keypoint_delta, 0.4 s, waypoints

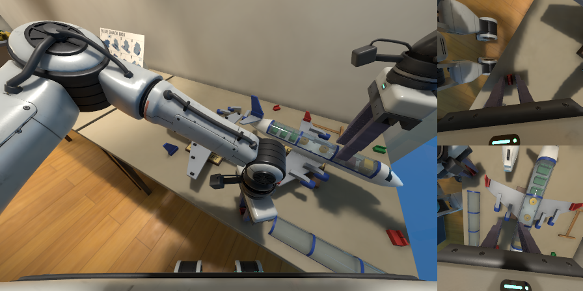R 312 276 235, 0 100 0, 49 0 87, 45. L 80 462 143, 0 100 0, -20 0 98, 31. Base. Head 0 49. Camera 476, 0 75 66, 100 0 0

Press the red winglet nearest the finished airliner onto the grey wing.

L500500500506499470494499530 B500500500 E500500
